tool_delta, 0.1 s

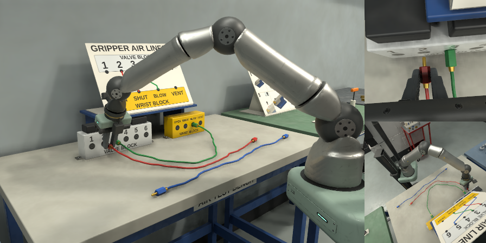R -254 328 1002, -27 91 32, 76 -1 65, 17. Base. Camera 1262, 0 24 97, 100 0 0

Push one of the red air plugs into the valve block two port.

R507501504500500500483
